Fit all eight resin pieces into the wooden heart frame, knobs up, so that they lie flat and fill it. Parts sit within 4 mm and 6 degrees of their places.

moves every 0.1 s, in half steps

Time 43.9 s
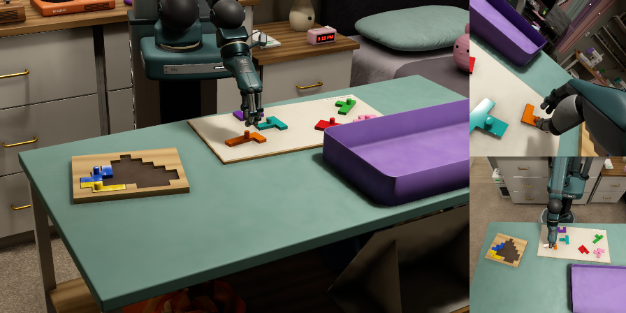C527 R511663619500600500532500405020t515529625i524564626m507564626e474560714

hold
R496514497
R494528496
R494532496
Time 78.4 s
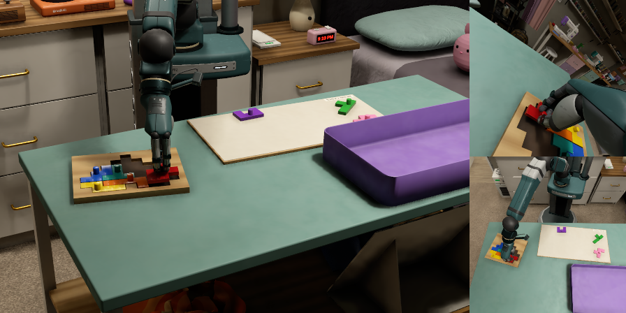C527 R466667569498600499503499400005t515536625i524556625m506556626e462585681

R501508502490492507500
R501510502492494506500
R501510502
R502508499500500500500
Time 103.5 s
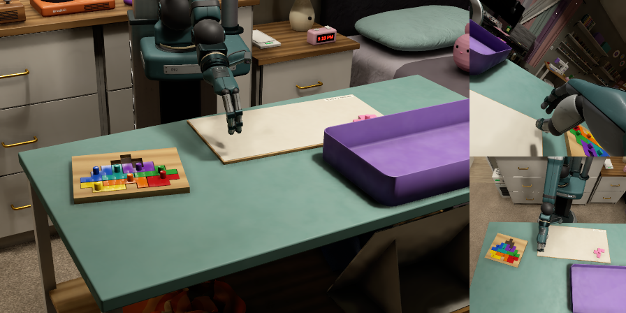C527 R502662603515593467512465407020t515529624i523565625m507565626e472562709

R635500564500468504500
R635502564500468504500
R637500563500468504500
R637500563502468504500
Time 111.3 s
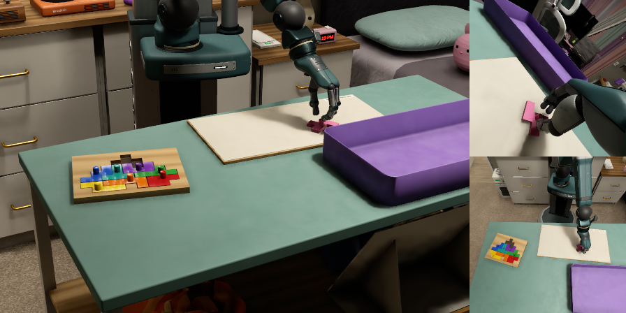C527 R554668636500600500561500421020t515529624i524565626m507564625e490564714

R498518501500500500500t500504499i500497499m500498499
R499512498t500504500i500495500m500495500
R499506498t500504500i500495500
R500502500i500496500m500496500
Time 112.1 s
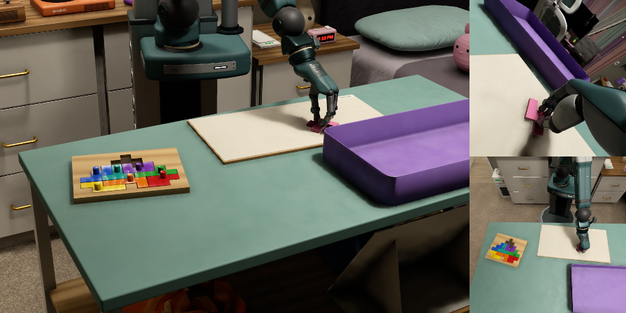C527 R554670636500600500561500421006t515535625i524556626m507556625e490565713

Rt500504499i499498499m499499499
Rt501508497i499497498m499497498
Ri499498499
R500498500t501506498m500497499
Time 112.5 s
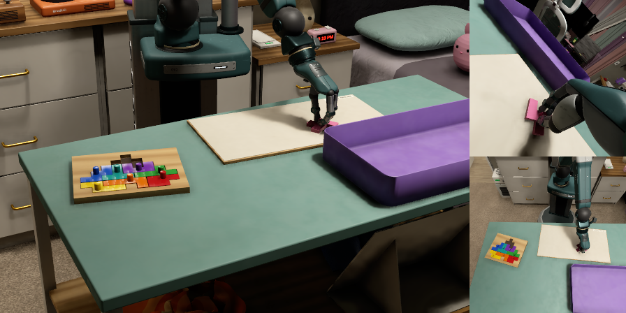C527 R554670636500600500561500421004t515536624i524555625m506555625e490565713

R500488500i499497499
R497474499t501504499
R492458497500502500500
R483450493500504500500
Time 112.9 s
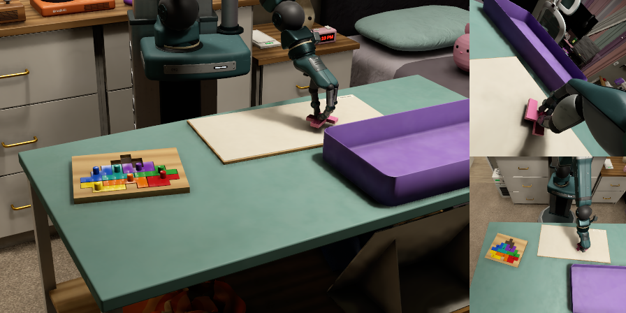C527 R554665636500600500561500420004t515536624i524555625m506555625e489564715

R456462481500510500500
R427480469500516500500t500506499
R399494456500522500500
R382498448500526500500
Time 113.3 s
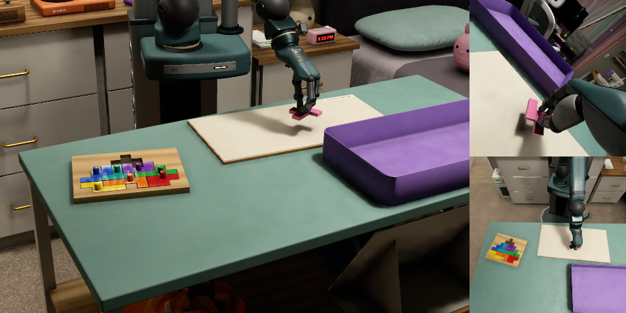C527 R543660631500600500554500416004t515536624i524555625m506555625e482561716

R371500445500528500500i499496499
R368500444500528500500t501507498m500497499
R368500442500528500500
R365500441500530500500
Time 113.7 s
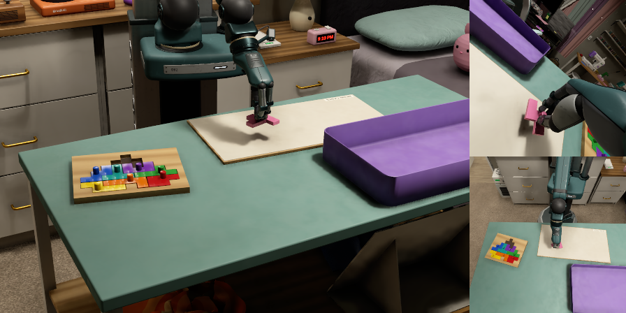C527 R514660618501600500533500405004t515536624i524555626m506555625e475560714

R366500443500528500500
R366500443500528500500
R366500443500528500500
R366500443500526500500
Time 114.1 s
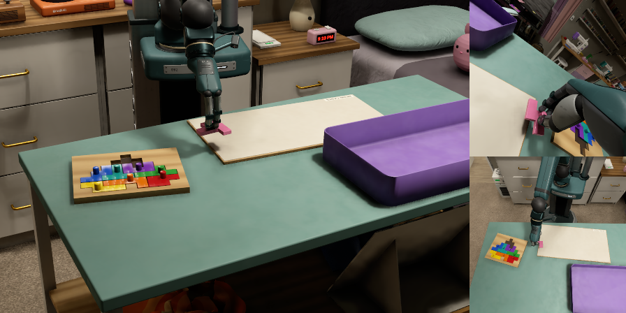C527 R487660606502600500512500401004t515536624i524555626m506555625e468562709

R364500444498526501500
R367502444498524501500
R369504445500524500500
R381508451500520500500
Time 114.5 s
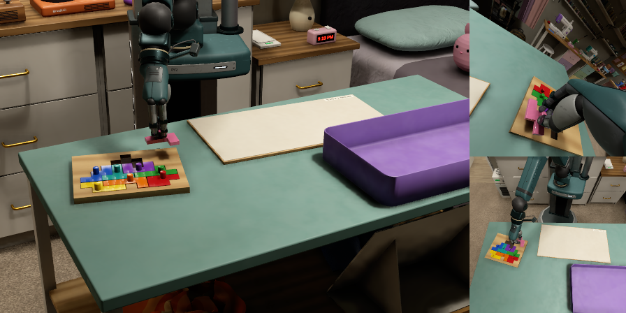C527 R460660594502600500494500400004t515536624i524555626m506555625e460567701

R406520461498516501500
R434532474498510501500
R463532487
R485522496500502500500
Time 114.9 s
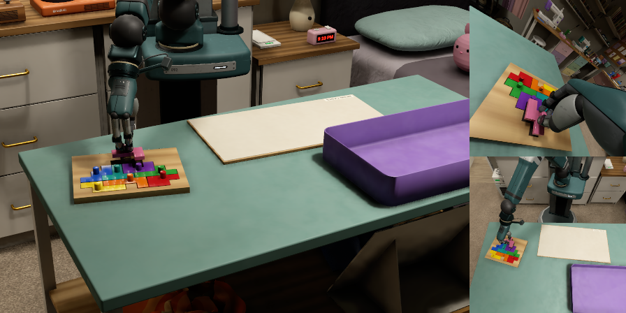C527 R446666587501600500485500401004t515536624i524555626m506555625e455572694

R496510500
hold
hold
hold
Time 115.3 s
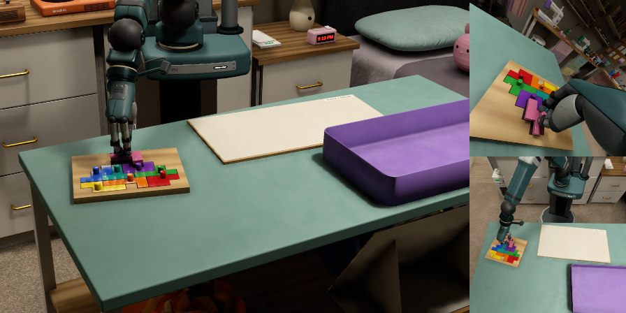C527 R445667587502600500485500401004t515536624i524555626m506555625e455573693

R500504500496504497500
R499508498496508495500
R500510500
R500508500
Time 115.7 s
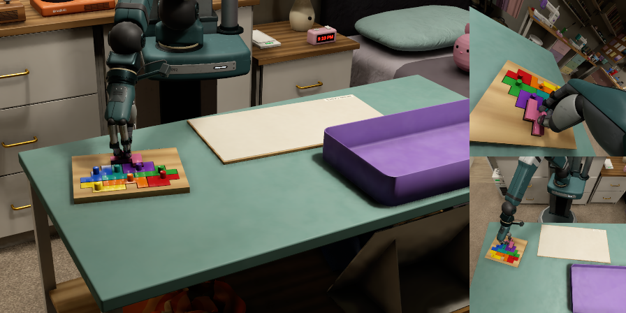C527 R445669587504600498481499402004t515536624i524555626m506555625e455573693

R500508500
R500510500
R500510500
R500510500
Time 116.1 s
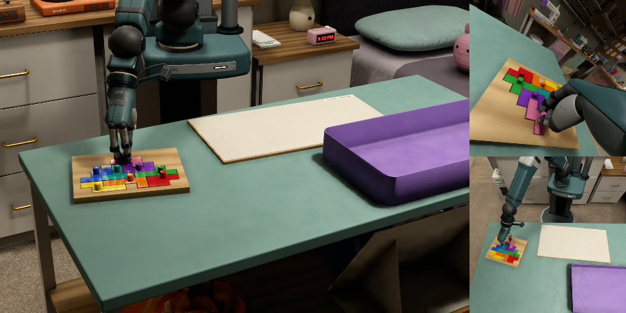C527 R445671587504600498482499402004t515536624i524555626m506555625e455574692

hold
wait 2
R502500499t501505498i499497499
Rt500502500i500499500m500499500
Rt500499500i500501500m500501500
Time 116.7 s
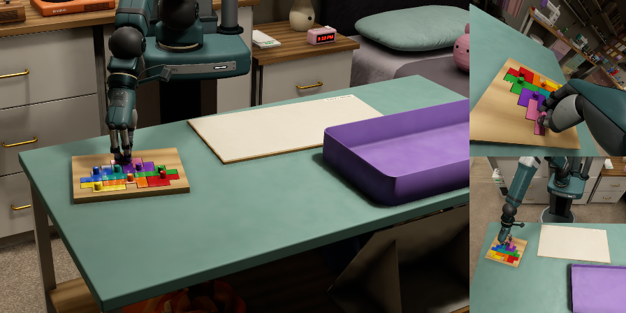C527 R445671587504600498482499402004t515536624i524555626m506555625e455574692

R500498500t500497500i500503500m500503500
R500488500t500495500i500506500m500506500
R497472504t500499500i500503500m500502500
R481448516496502502500t500493500i500508500m500508500
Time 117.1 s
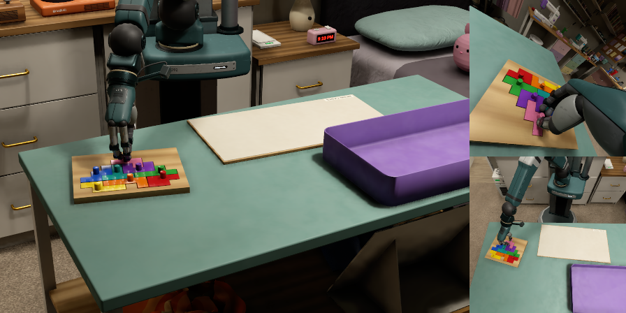C527 R445669587504600498482499402012t515532624i524559626m506559625e455573693

R462434532493504503500t500483500i500517500m500516500
R443432548487506506500t500480500i499516500m500522500
R433442555486508509500i500516500
R442456546488506508500
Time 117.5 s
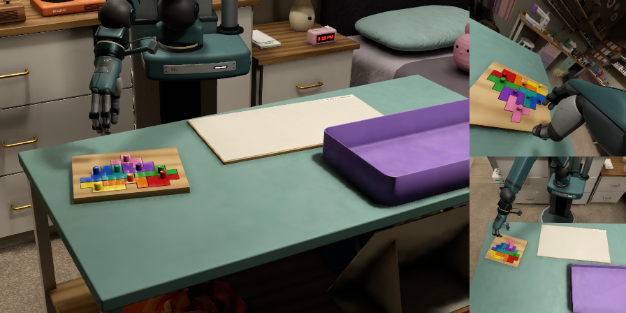C527 R434655596499599489478489403049t515514625i524577626m506579625e453564706

R461472530494504505500
R479488512
hold
R498500501500500500500
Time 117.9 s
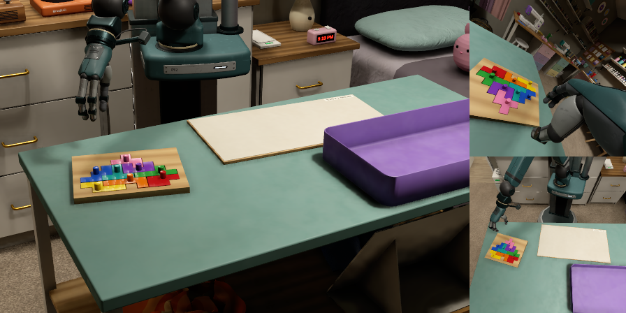C527 R429651599497599486476486404055t515511624i524581626m506582625e453561710

hold
hold
hold
hold
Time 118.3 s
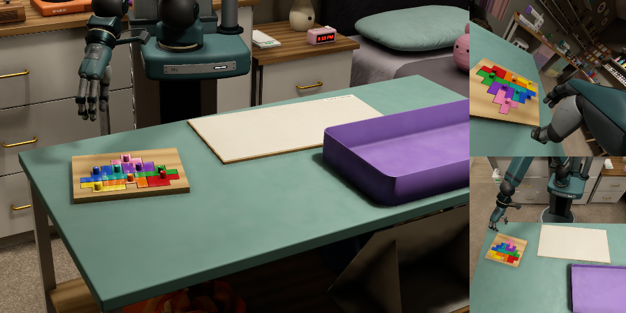C527 R429651599497599486476486404055t515511624i524581626m506582625e453561711

hold
hold
hold
hold
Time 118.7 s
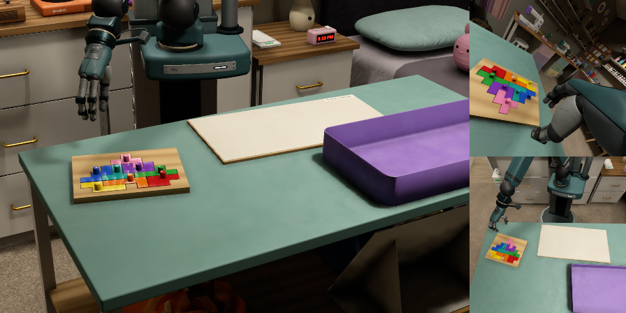C527 R429651599497599486476486404055t515511624i524581626m506582625e453561711

hold
hold
hold
hold
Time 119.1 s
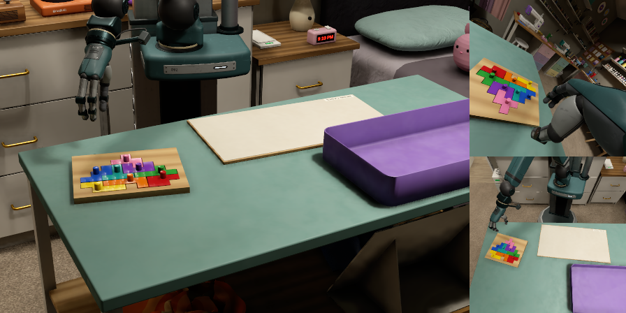C527 R429651599497599486476486404055t515511624i524581626m506582625e453561711

done
